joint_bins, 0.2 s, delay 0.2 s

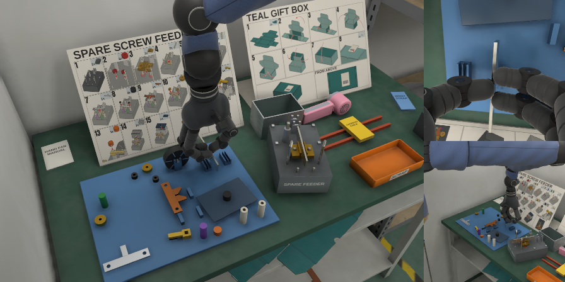R joints 82 37 -111 93 -67 -9 75, 746 -257 72, -2 -5 -100, 34 94 -6, 0, tips 0 -11 159, 15 8 161, -15 8 160. Torso joints 898. Base. Camera 268 198 734, 52 -51 -69, -69 -72 0

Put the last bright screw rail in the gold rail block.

137 132 127 137 125 132 105 0 128 128 128 128 128 128 128 128 128 128 128 128 128
